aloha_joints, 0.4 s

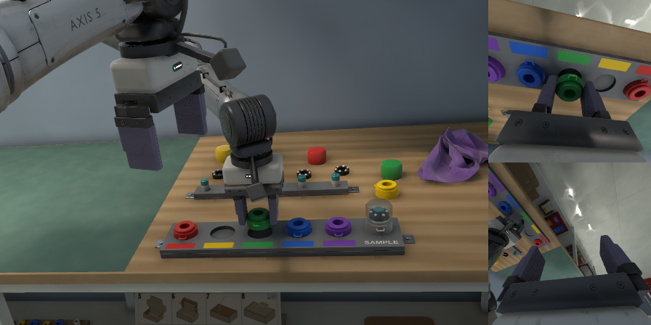R joints 79 11 -83 101 80 -97 89, 446 50 292, 0 0 -100, 0 -100 0, 94. L joints 28 48 -51 104 51 -87 -30, 433 288 56, 0 0 -100, -96 -27 0, 43. Torso joints 461. Base. Camera 772 -411 500, -41 82 -41, 91 40 -11
[0.485, 0.830, -0.892, 1.821, 0.885, -1.513, -0.530, 0.46, 1.376, 0.186, -1.441, 1.756, 1.399, -1.696, 1.547, 1.00, 0.461, 0.000, 0.000, 0.000]

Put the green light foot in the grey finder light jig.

[0.468, 0.812, -0.905, 1.774, 0.862, -1.471, -0.549, 0.41, 1.376, 0.186, -1.441, 1.755, 1.399, -1.696, 1.547, 1.00, 0.461, 0.000, 0.000, 0.000]
